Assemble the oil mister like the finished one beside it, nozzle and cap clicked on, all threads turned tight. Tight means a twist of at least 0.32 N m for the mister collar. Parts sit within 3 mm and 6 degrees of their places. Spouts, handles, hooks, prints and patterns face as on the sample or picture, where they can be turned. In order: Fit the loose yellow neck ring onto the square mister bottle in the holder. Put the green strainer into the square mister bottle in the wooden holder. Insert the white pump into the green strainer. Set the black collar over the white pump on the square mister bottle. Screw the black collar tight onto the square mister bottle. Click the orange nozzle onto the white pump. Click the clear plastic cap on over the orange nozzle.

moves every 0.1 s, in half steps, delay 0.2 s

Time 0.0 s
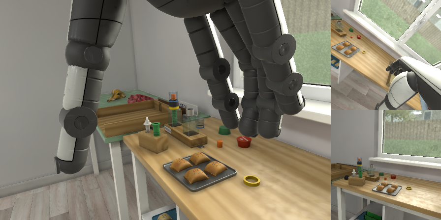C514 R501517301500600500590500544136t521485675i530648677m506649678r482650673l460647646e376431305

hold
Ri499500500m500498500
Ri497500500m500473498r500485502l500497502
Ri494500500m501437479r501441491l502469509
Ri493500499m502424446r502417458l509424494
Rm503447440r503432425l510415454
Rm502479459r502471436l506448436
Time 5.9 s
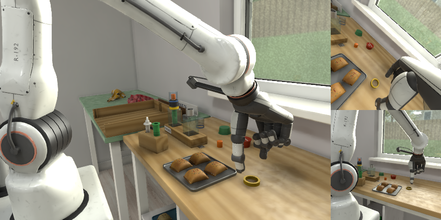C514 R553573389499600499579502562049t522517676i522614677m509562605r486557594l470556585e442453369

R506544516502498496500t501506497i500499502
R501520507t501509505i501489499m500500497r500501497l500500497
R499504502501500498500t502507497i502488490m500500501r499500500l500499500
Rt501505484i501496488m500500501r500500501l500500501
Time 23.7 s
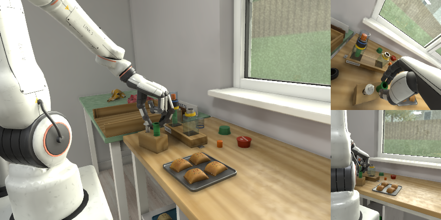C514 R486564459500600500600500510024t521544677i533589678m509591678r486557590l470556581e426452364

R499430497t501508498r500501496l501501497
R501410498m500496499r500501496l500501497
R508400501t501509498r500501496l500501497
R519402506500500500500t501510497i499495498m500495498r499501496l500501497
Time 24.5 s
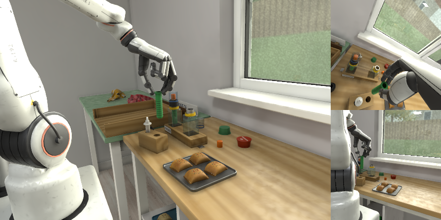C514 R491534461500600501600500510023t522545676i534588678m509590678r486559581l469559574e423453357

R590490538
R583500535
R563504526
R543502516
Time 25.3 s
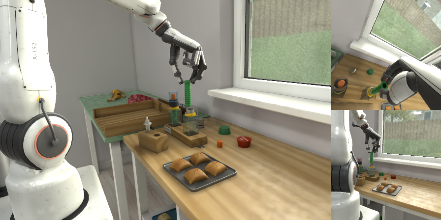C514 R519528474499600500600501510023t522545676i534588678m508590678r486560580l469559572e433453379

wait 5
R499498497
hold
hold
R503506503497500497500
R505514509494500493500
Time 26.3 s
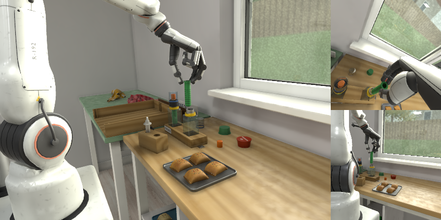C514 R519527474500600500600500510023t522545676i534588678m508590678r486560580l469559572e433452378

R503520508
R501522503499500497500
R501528498
R499536497
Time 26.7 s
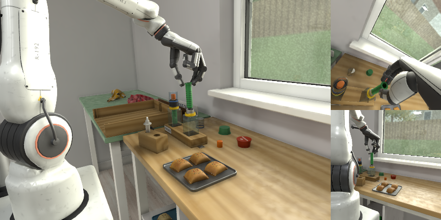C514 R520530476503600497599497510023t522545676i534588678m508590678r486560580l469559572e434453381

R501546498
R499554497
R499556497
R499554497
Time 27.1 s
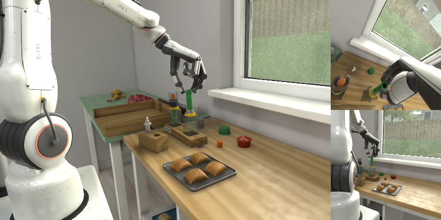C514 R520539476504600497599497510023t522545676i534588678m508590678r486560580l469559572e435453382

R501550498
R501542498
R499528497
R499518497
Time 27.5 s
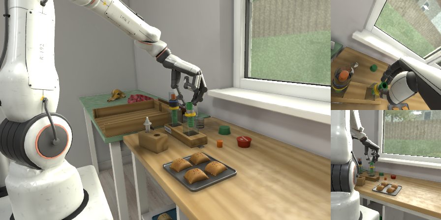C514 R520550476504600497599497510023t522545676i534588678m508590678r486560580l469559572e437454385

hold
hold
hold
Rt500508498i499496499m500497499
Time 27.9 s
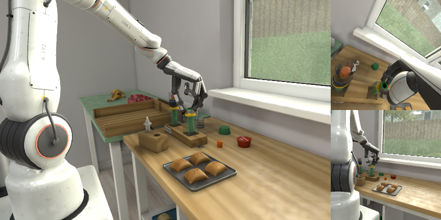C514 R520556476504600497599496510023t522545676i534588678m508589677r486560580l469559572e437454386

R500498496t500503500i500499500m500499500
Rt500499500i500501500m500501500
R502494496t500499500i500501500m500501500
R501476498t500498500i500502500m500502500
R496454498t500501500i500499500m500499500
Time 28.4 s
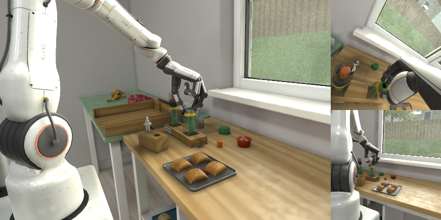C514 R520555476504600498599496510024t522544677i534589678m508590678r486560580l469559572e437454386

R481434494t500498500i500502500m500502500
R463424491t500495500i500505500m500505500r500498503l500499502
R434440486501500503500i500506500r500497509l500499505
R410464482r500498508l500498504
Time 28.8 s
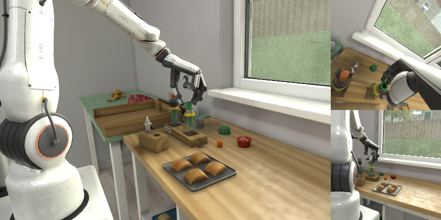C514 R519547476504600498599496509027t522542677i534590678m509591678r486560580l469559572e435453383

R398486479500500504500r500499504l501498507
R396506478502500505500i499500500r500500503
R402532481502500505500r500500503l500501504
R410554482r500500503l500500503
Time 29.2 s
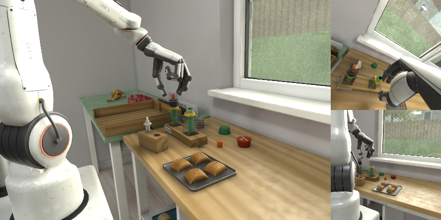C514 R501538472503600499600497509037t521538677i534596678m509596678r486557588l469557578e428452372

R430574486r500500503
R450580490500498504500r500500503
R470566494l501499501
R481546494
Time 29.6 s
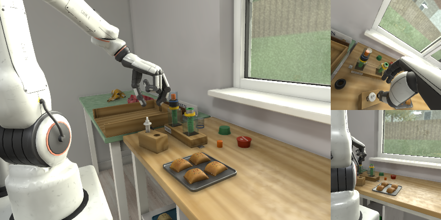C514 R482548469502600500600498509037t521537677i533596678m509596678r486557592l469556583e427452365

R491524496
hold
hold
R502498496
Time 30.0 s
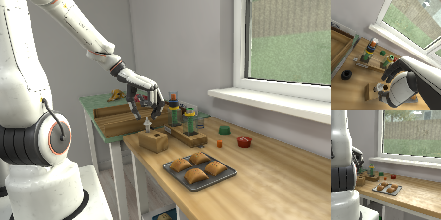C514 R477559468501600500599499510037t521537677i533596678m509596678r486557594l470555585e427452367

hold
hold
hold
R503512499503500503500
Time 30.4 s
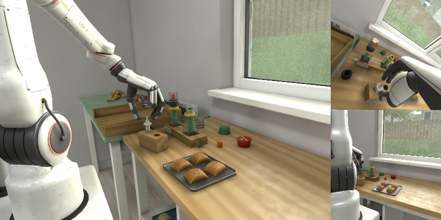C514 R477559468500600500599499510037t521537677i533596678m509596678r486557594l470555585e427452367

R506524502505500504500t500504500i500498500m500498500
R504530500t500506500i500496500m500496500
R503528499i500496500m500496500
R501516498t500505500i500495500m500496500
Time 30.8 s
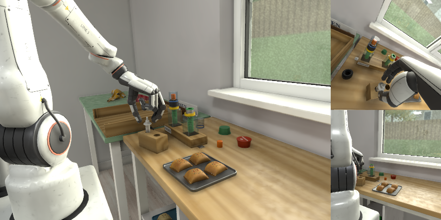C514 R478563468499600502599501510034t522539677i533594678m509595678r486557594l470555585e427452368

Rt500505500i500495500m500496500
Rt500499500i500501500m500496500
Rt500499499m500496500
Rm500499500
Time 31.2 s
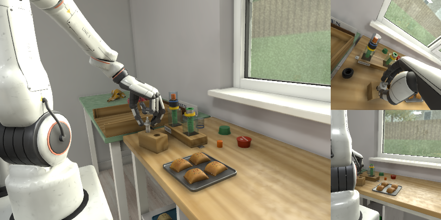C514 R478566468499600502599501510026t521543677i534591679m508590678r486557594l470555585e428452370

Rt500508499i500496500r500500499
R501500498t501512498i500494499m500499499r500500496l501501497
Rt500507499i500496499l501501496
Rt501507499i499495499m500497499r500500496
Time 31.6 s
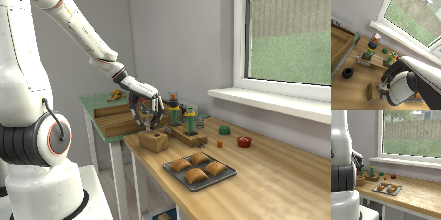C514 R478566468499600502599501510025t521544677i534591678m509589678r486557593l470555584e428452370

R503502499t501507498m500497499r500500496l500500496
Rt501508498r500500496
R501500498t501510497i499494498r500501496l501501497
Rm500496498r500501496l501501497
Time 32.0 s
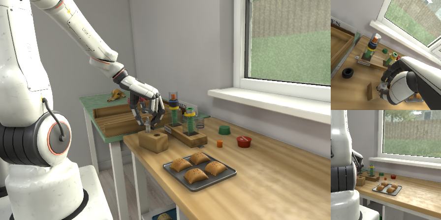C514 R478566469499600502599501510024t521544677i534591679m509589678r486557588l470556579e428452370

Rt501511497i499493498r500501496l500501497
R501488498r499501496l500501497
R501468498l500501497
R501440498r499502498l500501498
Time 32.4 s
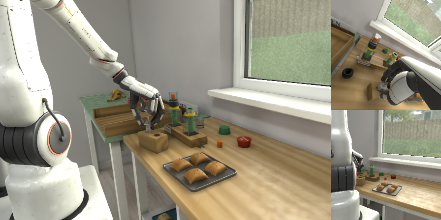C514 R478566468499600502599501510023t521545676i534591678m509588677r486558583l470558575e428452370

R501416498
R509398499
R525396502t502511497r500502499l500501499
R550406506
